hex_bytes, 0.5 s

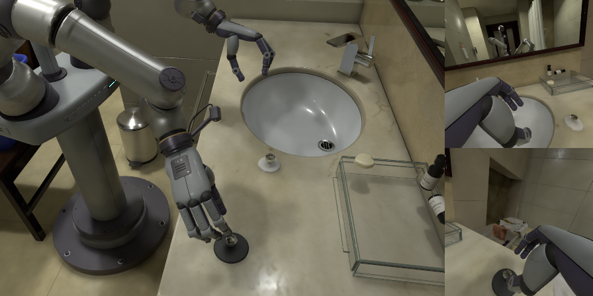R -5 543 386, 44 88 -18, 3 -22 -98, 45, tips 17 21 137, 25 82 138, 6 83 138, -15 83 133. L 77 475 804, 23 85 -47, -97 25 -3, 46, tips 16 -20 137, 25 -82 138, 6 -83 138, -15 -83 133. Camera 1409, 0 68 73, 100 1 0

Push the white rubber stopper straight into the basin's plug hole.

55282437367B78BAD7926800800800800800800800800800800800800C65781C2C88584D7EC91F800800800800800800800800800800800800
